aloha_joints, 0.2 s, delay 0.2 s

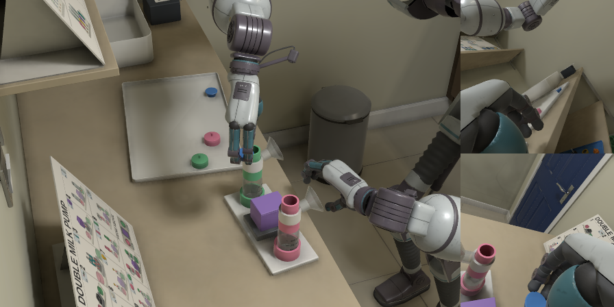R joints 121 36 -90 103 78 -57 26, 751 24 232, 1 1 -100, 71 71 1, 31, tips 22 32 153, 34 82 155, 9 83 154. L joints 34 25 -8 118 89 -73 -52, 555 58 43, 9 -57 -81, -13 80 -58, 62, tips 22 -16 153, 34 -99 155, 9 -100 155. Torso joints 441. Base. Camera 1372 1057 1213, -38 -67 -64, -87 50 -1
[0.587, 0.444, -0.148, 2.067, 1.548, -1.279, -0.909, 0.52, 0.022, -0.016, 0.153, 0.034, -0.099, 0.155, 0.009, -0.100, 0.155, 2.119, 0.637, -1.565, 1.803, 1.368, -1.000, 0.457, 0.26, 0.022, 0.032, 0.153, 0.034, 0.082, 0.155, 0.009, 0.083, 0.154, 0.441, 0.000, 0.000, 0.000]

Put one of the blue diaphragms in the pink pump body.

[0.586, 0.444, -0.148, 2.065, 1.549, -1.279, -0.910, 0.52, 0.022, -0.016, 0.153, 0.034, -0.099, 0.155, 0.009, -0.100, 0.155, 2.147, 0.478, -1.527, 1.742, 1.419, -1.028, 0.426, 0.13, 0.021, 0.036, 0.152, 0.033, 0.079, 0.154, 0.009, 0.081, 0.154, 0.441, 0.000, 0.000, 0.000]
